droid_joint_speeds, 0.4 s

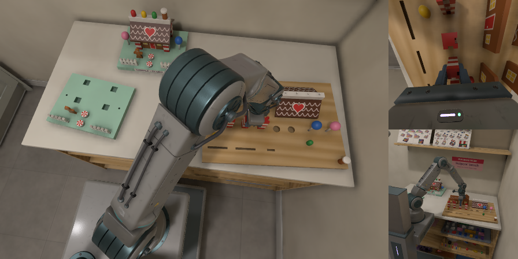R joints 30 39 -10 103 10 39 -141, 469 -314 72, 0 0 -100, 100 9 0, 26. Torso joints 524. Base. Camera 144 -149 797, 34 5 -94, 13 -99 0

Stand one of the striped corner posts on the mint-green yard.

[-0.02, -0.18, -0.02, -0.03, -0.06, 0.21, 0.05, 1.00, 0.000, 0.000, 0.000, 0.000]
